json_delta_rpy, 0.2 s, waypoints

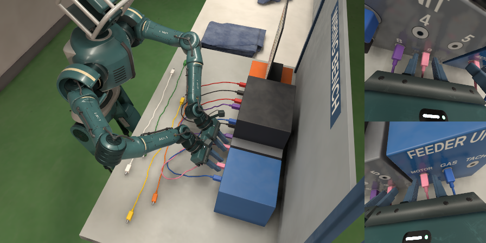R 604 -217 95, 78 1 -63, 1 -100 -1, 36. L 605 -91 61, 74 -11 -67, 0 -99 16, 36. Base. Camera 643 -926 1166, -17 62 -76, 95 30 3

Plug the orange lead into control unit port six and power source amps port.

{"right": {"position": {"x": -2.2, "y": 0.2, "z": 2.0}}, "left": {"position": {"x": -5.7, "y": 0.9, "z": 5.0}, "rotation": {"roll": 0.1, "pitch": 0.1, "yaw": 0.1}}, "base": {"forward": 0.1, "left": 0.0, "turn_left": 0.0}}
